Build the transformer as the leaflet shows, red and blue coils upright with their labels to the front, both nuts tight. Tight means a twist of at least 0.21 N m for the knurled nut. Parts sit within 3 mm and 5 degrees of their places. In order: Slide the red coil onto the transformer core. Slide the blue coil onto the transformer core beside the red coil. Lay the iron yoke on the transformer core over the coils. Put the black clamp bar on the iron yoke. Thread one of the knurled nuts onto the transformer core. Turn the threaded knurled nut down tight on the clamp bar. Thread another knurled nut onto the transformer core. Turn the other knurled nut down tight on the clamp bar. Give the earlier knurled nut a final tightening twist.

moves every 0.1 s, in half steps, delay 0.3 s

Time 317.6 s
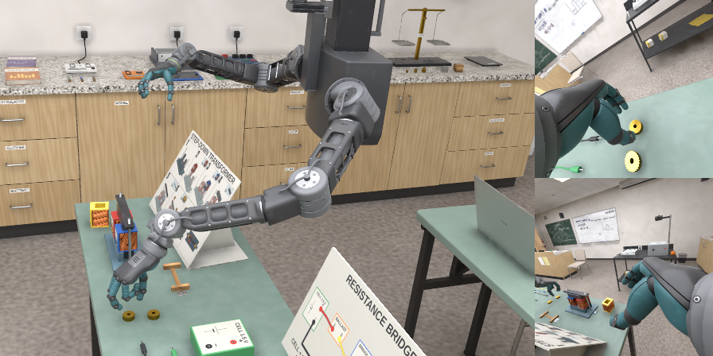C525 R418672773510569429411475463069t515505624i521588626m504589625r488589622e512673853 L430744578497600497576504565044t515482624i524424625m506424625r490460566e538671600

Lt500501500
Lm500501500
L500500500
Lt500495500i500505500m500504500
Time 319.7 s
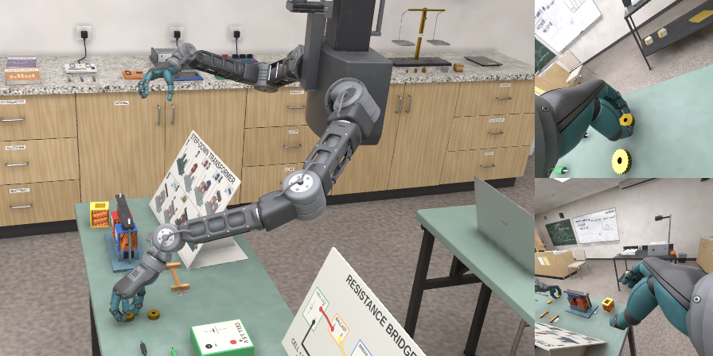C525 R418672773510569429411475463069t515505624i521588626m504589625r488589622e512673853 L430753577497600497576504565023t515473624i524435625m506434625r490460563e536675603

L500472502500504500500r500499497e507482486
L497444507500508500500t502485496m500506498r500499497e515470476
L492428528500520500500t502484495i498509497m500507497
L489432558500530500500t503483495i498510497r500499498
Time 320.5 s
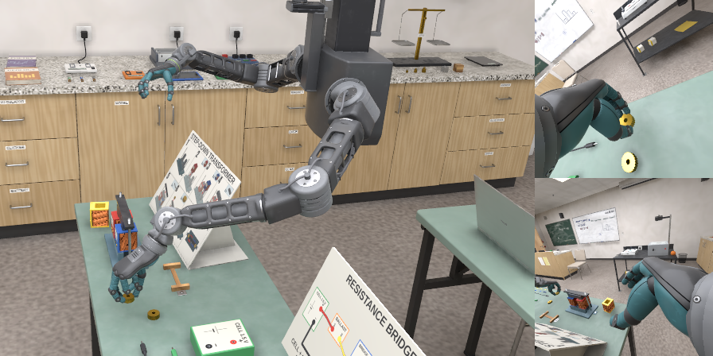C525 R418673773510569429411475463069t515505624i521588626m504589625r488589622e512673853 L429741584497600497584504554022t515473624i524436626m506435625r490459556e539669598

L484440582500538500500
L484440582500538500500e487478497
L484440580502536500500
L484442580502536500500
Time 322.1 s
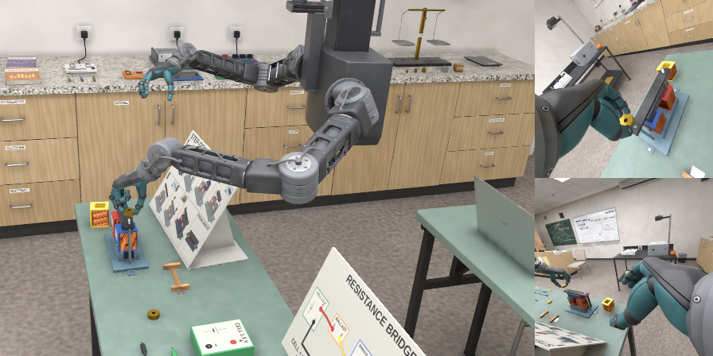C525 R418672773510569429411475463069t515505624i521588626m504589625r488589622e512673853 L420710635496600501597504475022t515473624i524436626m507435625r490457555e531662600

L498518500
L500514500
L500508500498502500500
L500508500
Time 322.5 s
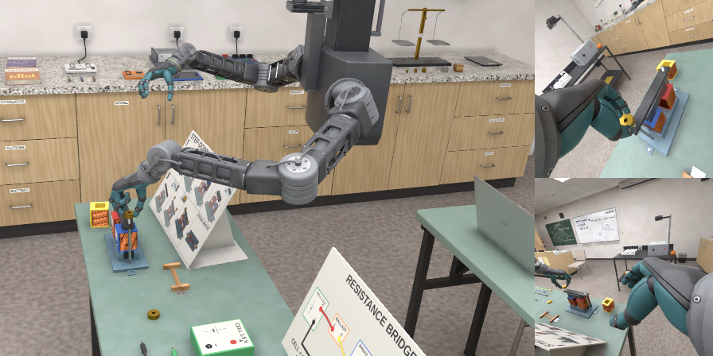C525 R418672773510569429411475463069t515505624i521588626m504589625r488589622e512673853 L420712635496600501597504475022t515473624i524436626m507435625r490457555e530663600

L500506500
L500508502
hold
hold
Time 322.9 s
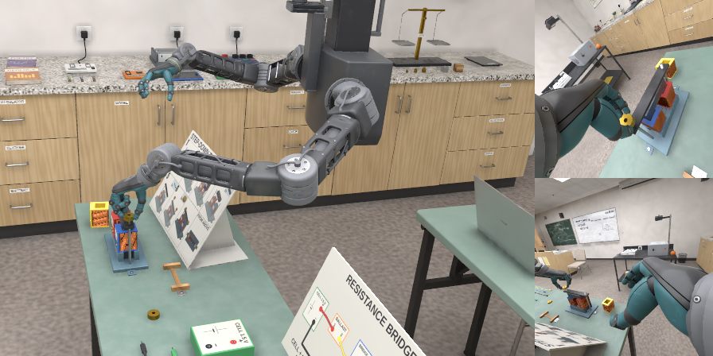C525 R418672773510569429411475463069t515505624i521588626m504589625r488589622e512673853 L420714635496600500597504474022t515473624i524436626m507435625r490457555e530663601

L500502502
L500500502
hold
L500504502t504482495m499507498
L500506502
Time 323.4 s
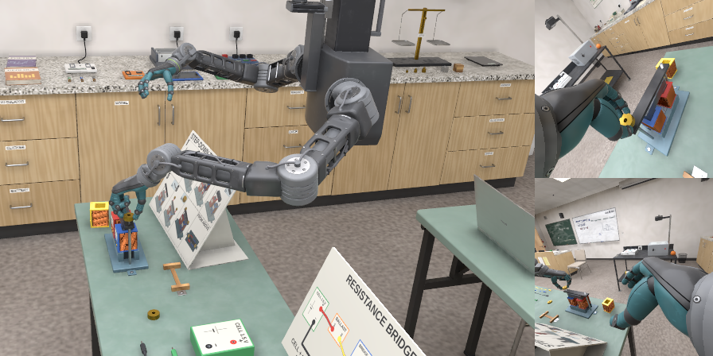C525 R417673773510569429411475463069t515505624i521588626m504589625r488589622e512673853 L419714635496600500597504474022t515473624i524436625m507435625r490457555e530663601

L502508501
L502508501
hold
hold
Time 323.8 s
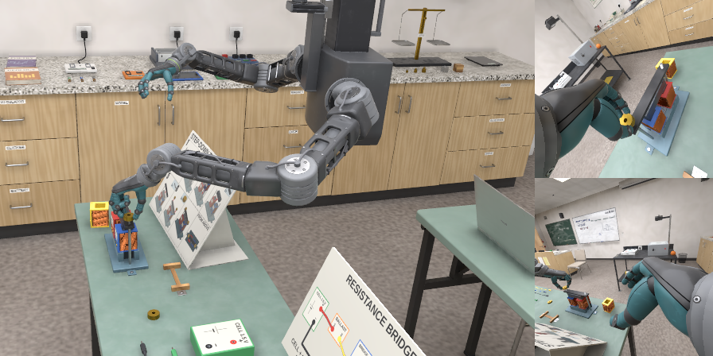C525 R417672773510569429411475463069t515505624i521588626m504589625r488589622e512673853 L419714635496600500597504474022t515473624i524436625m506435625r490457555e530663601

L502502501
L502500501
L500502500e496492499
L498502499
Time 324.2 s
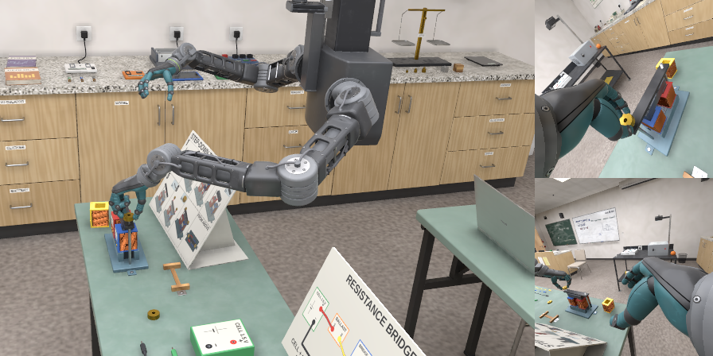C525 R417672773510569429411475463069t515505624i521588626m504589625r488589622e512673853 L419714635496600500597504474022t515473624i524436625m506435625r490457555e530663601

L497500497
L501500498
L504500499
Lt501482495
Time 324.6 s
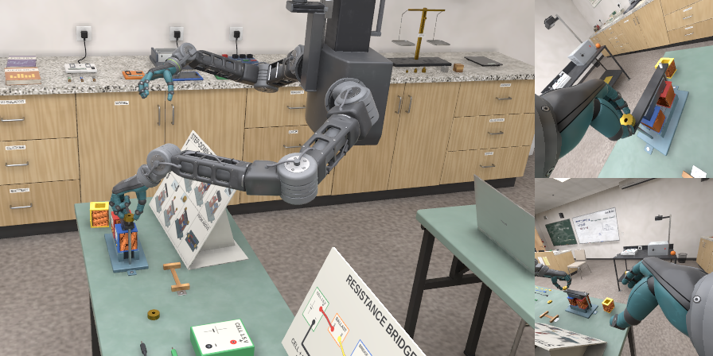C525 R418672773510569429411475463069t515505624i521588626m504589625r488589622e512673853 L419714635496600500597504474022t516473624i524436626m506436625r490457555e530662600

L502500501
L501500504
hold
L498500500
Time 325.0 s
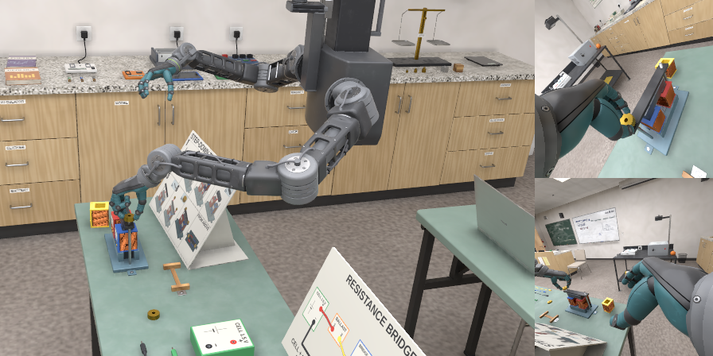C525 R417672773510569429411475463069t515505624i521588626m504589625r488589622e512673853 L420714635496600500597504474022t517473624i524436626m506436625r490457555e531663600

L496500499
hold
L500498498
hold
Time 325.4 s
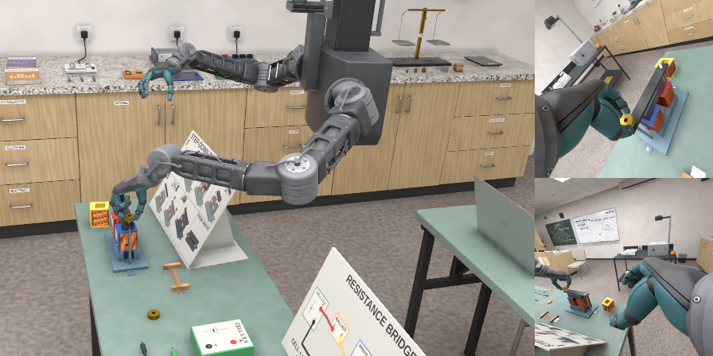C525 R418672773510569429411475463069t515505624i521588626m504589625r488589622e512673853 L420714636496600500597504474022t516473624i524436626m506435625r490457555e530663600

L502500500
L502504500
hold
hold
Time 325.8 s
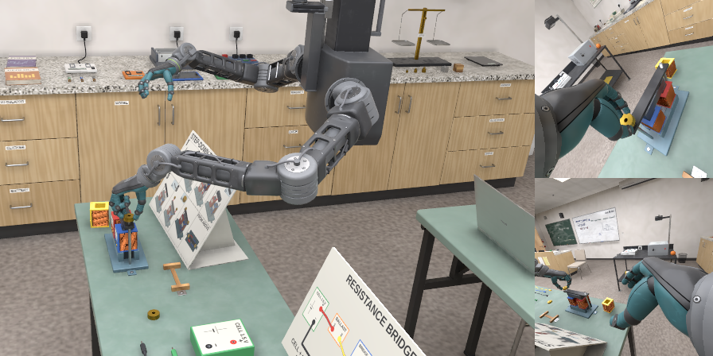C525 R418672773510569429411475463069t515505624i521588626m504589625r488589622e512673853 L420714635496600500597504474022t516473624i524436626m506435625r490457555e530663600

hold
L500504500t501483495
L500508500
L500510500
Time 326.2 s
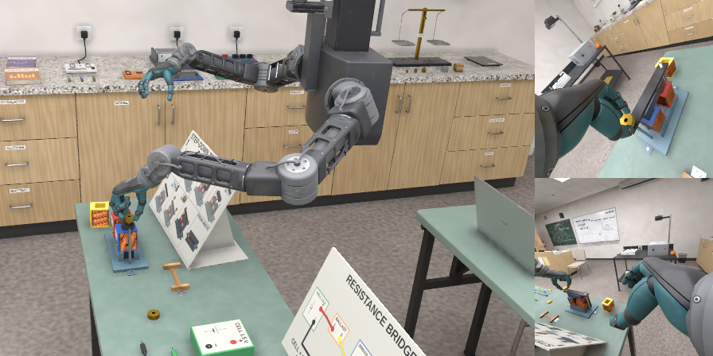C525 R418672773510569429411475463069t515505624i521588626m504589625r488589622e512673853 L420715635496600500597504474022t516473624i524436626m506435625r490457555e530663600

L500508498
hold
hold
L500502498t501487497i499508498m500505498
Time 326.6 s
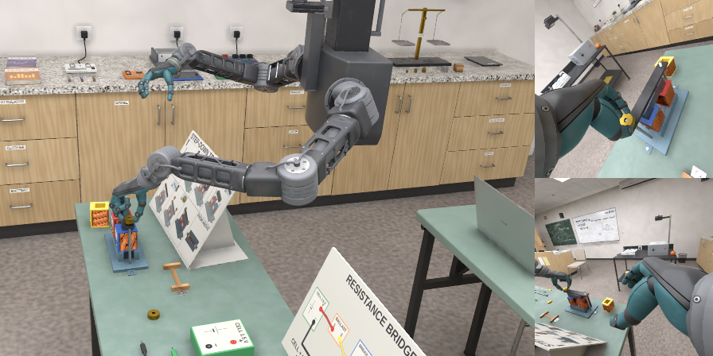C525 R418672773510569429411475463069t515505624i521588626m504589625r488589622e512673853 L420716635496600500597504474022t515473624i524436626m506435625r490457555e530663601

Lt500496499i500503499m500502499
Lt500501500i500499500m500499500
Lt500503500i500497500m500497500
Lt500505500i499495500m500495500
Lt500506500i499492500m500493500r500502504
Lt500503500i499494500m500496500r500503506
Li500497500r500502507
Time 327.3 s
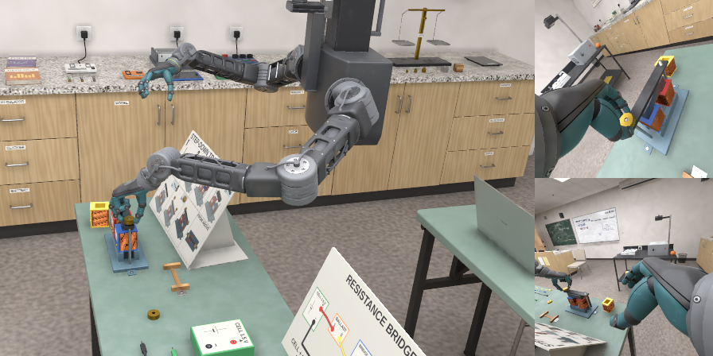C525 R418672773510569429411475463069t515505624i521588626m504589625r488589622e512673853 L420717635496600500597504474027t515475625i524433626m506433625r490457555e530663601

Lt500499500r500501506
Li500501500r500500505
hold
hold
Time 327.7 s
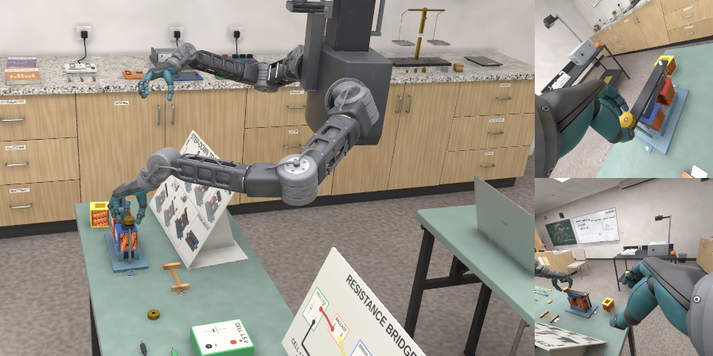C525 R418672773510569429411475463069t515505624i521588626m504589625r488589622e512673853 L420717635496600500597504474036t515479624i524427626m506428625r490459562e530664601

L505498519
L503496538501500498500
L486498538
L468498520
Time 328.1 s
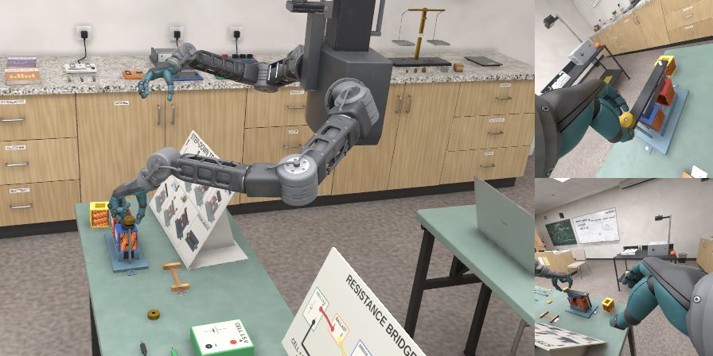C525 R418672773510569429411475463069t515505624i521588626m504589625r488589622e512673853 L420717635496600500597504474035t515478625i523428626m506428625r490459566e530664601

L475500487
L493500461
L492500446
L484500440t492499499
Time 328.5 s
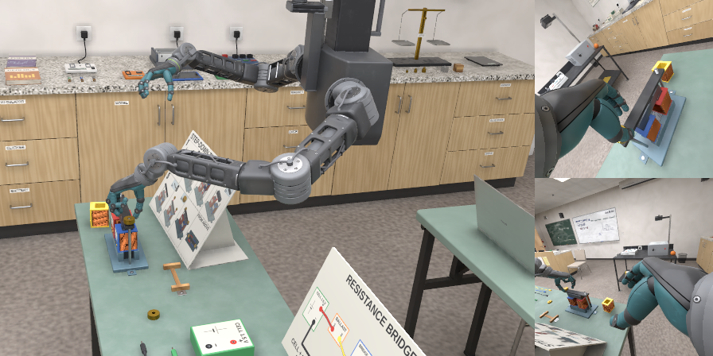C525 R417672773510569429411475463069t515505624i521588626m504589625r488589622e512673853 L416716642497600501597503474036t515479625i523428626m506428625r490459566e526664604

L517498441t490496499
L556494456t489489499
L558502501t497496500
L529504545t500499500e512496491
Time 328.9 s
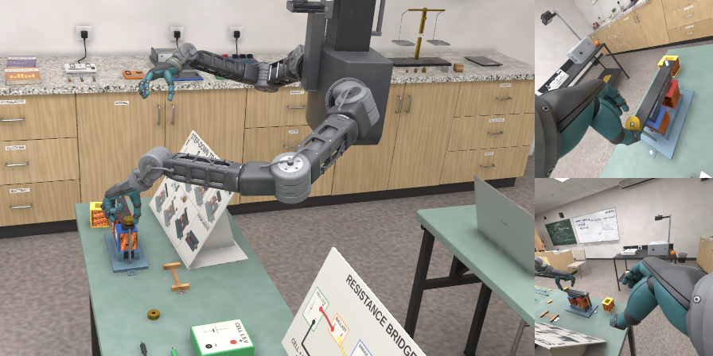C525 R418673773510569429411475463069t515505624i521588626m504589625r488589622e512673853 L415716632498600501597503475041t518484625i523428626m506428625r490459566e526664604

L516502570i501504499
L522508579i503507499
L488512554i502505499
L440512524i500501500m501507499
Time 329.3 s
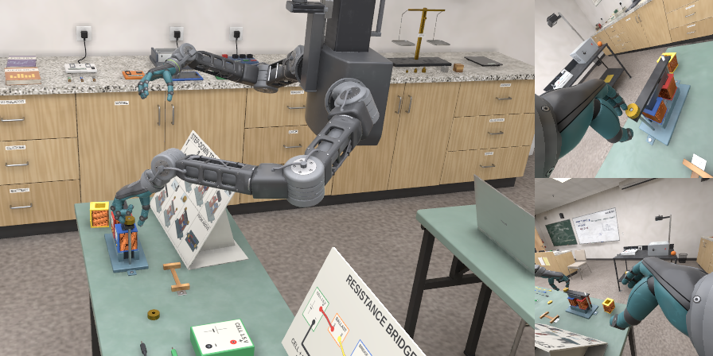C525 R417672772510569428411474463069t515505624i521588626m504589625r488589622e512673853 L423715633496600500597504475037t514477624i522423626m506428625r490459566e534663598

L438500488i500499500
L473498461m501500500
L492502446t498499500i500499500m500499500
L488502439t492499500
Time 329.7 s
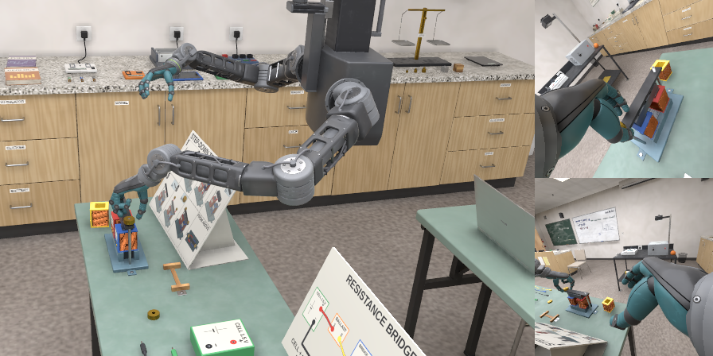C525 R418673773510569429411475463069t515505624i521588626m504589625r488589622e512673853 L417716641497600501597503474034t515478624i524430625m506429625r490459566e528664603

L517498441t490496500
L556494456t489489499
L558502503t498496499
L529504545t500499500e513498493
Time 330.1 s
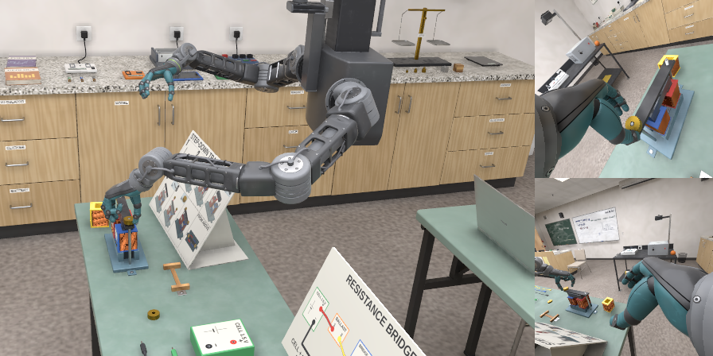C525 R418673773510569429411475463069t515505624i521588626m504589625r488589622e512673853 L415717632498600501597503475041t518484625i524428625m506428625r490459566e526664604

L517502572t502501500e500498500
L524510577i501505500
L487512552i501503500
L440512524i500501500m501507499
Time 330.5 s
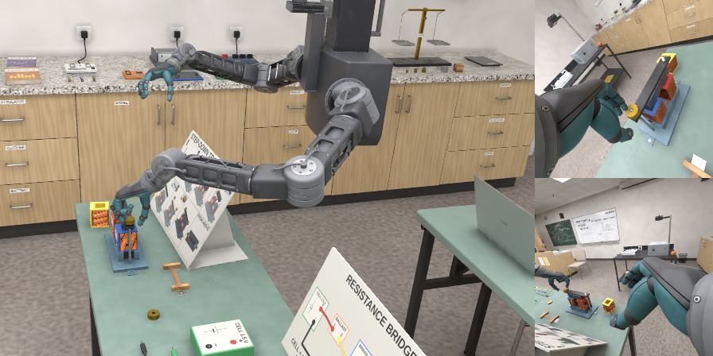C525 R417672772510569428411474463069t515505624i521588626m504589625r488589622e512673853 L423715633496600500597504475036t514477624i523425625m506428625r490459566e534663598

L438500490i500499500
L473496461i500499500m500501500
L491502445m500499500
L486502440t493499500
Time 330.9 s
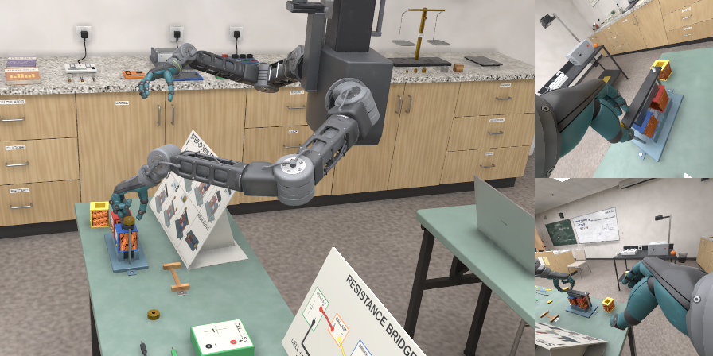C525 R418673773510569429411475463069t515505624i521588626m504589625r488589622e512673853 L417716642497600501597503474034t515478624i524429625m506428625r490459566e528664603

L515498441t490495500
L556494460t490490499
L560504502t498497499
L529504545t500499500
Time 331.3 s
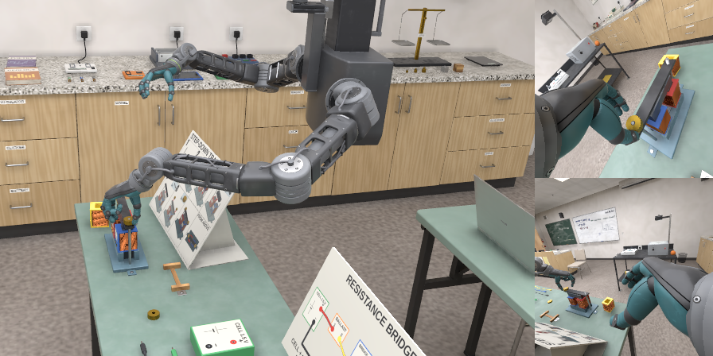C525 R418673773510569429411475463069t515505624i521588626m504589625r488589622e512673853 L415717632497600501597503475040t517483625i524428625m506428625r490459566e526664604

L517502572t502501500
L523508581i501506499e500498500
L487512552i501504500e468502520
L439512520i500501500m501507500
